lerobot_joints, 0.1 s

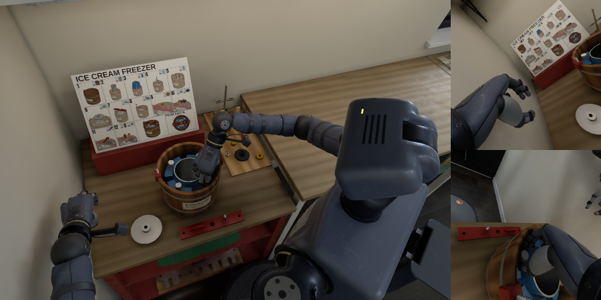R joints 51 30 -57 93 87 -76 -59, 484 -50 161, 7 4 -100, -29 96 2, 32, tips 15 23 125, 24 71 126, 7 70 125, -10 40 66, -21 39 59. L joints 81 75 -86 103 92 -29 -7, 590 314 296, 29 -18 -94, -80 49 -34, 32, tips 14 -24 124, 24 -70 125, 6 -71 125, -10 -40 66, -21 -39 60. Torso joints 723. Base. Camera 105 395 1063, 36 -51 -78, -77 -64 6
{"right_j1.pos": 50.8, "right_j2.pos": 30.3, "right_j3.pos": -56.8, "right_j4.pos": 93.4, "right_j5.pos": 86.7, "right_j6.pos": -76.4, "right_j7.pos": -59.1, "right_grip.pos": 33, "right_thumb_x.pos": 15.2, "right_thumb_y.pos": 23.4, "right_thumb_z.pos": 124.8, "right_index_x.pos": 23.8, "right_index_y.pos": 70.8, "right_index_z.pos": 126.0, "right_middle_x.pos": 6.6, "right_middle_y.pos": 70.1, "right_middle_z.pos": 125.1, "right_ring_x.pos": -9.8, "right_ring_y.pos": 39.9, "right_ring_z.pos": 65.8, "right_little_x.pos": -21.2, "right_little_y.pos": 38.9, "right_little_z.pos": 59.3, "left_j1.pos": 80.8, "left_j2.pos": 75.0, "left_j3.pos": -86.0, "left_j4.pos": 102.8, "left_j5.pos": 92.5, "left_j6.pos": -28.8, "left_j7.pos": -7.1, "left_grip.pos": 33, "left_thumb_x.pos": 14.4, "left_thumb_y.pos": -23.5, "left_thumb_z.pos": 124.0, "left_index_x.pos": 23.5, "left_index_y.pos": -69.9, "left_index_z.pos": 125.5, "left_middle_x.pos": 5.8, "left_middle_y.pos": -71.0, "left_middle_z.pos": 125.3, "left_ring_x.pos": -9.7, "left_ring_y.pos": -40.5, "left_ring_z.pos": 66.1, "left_little_x.pos": -21.0, "left_little_y.pos": -38.9, "left_little_z.pos": 59.6, "t1.pos": 723.2, "forward.pos": 0.0, "left.pos": 0.0, "turn_left.pos": 0.0}

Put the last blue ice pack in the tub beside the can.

{"right_j1.pos": 51.0, "right_j2.pos": 30.3, "right_j3.pos": -56.7, "right_j4.pos": 92.9, "right_j5.pos": 87.2, "right_j6.pos": -76.9, "right_j7.pos": -59.2, "right_grip.pos": 29, "right_thumb_x.pos": 15.2, "right_thumb_y.pos": 27.4, "right_thumb_z.pos": 123.8, "right_index_x.pos": 23.7, "right_index_y.pos": 66.8, "right_index_z.pos": 125.0, "right_middle_x.pos": 6.6, "right_middle_y.pos": 69.1, "right_middle_z.pos": 125.1, "right_ring_x.pos": -9.8, "right_ring_y.pos": 40.0, "right_ring_z.pos": 66.2, "right_little_x.pos": -20.9, "right_little_y.pos": 38.9, "right_little_z.pos": 58.9, "left_j1.pos": 80.8, "left_j2.pos": 75.0, "left_j3.pos": -86.0, "left_j4.pos": 102.8, "left_j5.pos": 92.4, "left_j6.pos": -28.8, "left_j7.pos": -7.1, "left_grip.pos": 33, "left_thumb_x.pos": 14.6, "left_thumb_y.pos": -23.6, "left_thumb_z.pos": 124.0, "left_index_x.pos": 23.5, "left_index_y.pos": -70.8, "left_index_z.pos": 125.4, "left_middle_x.pos": 5.8, "left_middle_y.pos": -70.9, "left_middle_z.pos": 125.3, "left_ring_x.pos": -9.8, "left_ring_y.pos": -40.5, "left_ring_z.pos": 66.3, "left_little_x.pos": -21.5, "left_little_y.pos": -39.0, "left_little_z.pos": 59.1, "t1.pos": 723.2, "forward.pos": 0.0, "left.pos": 0.0, "turn_left.pos": 0.0}
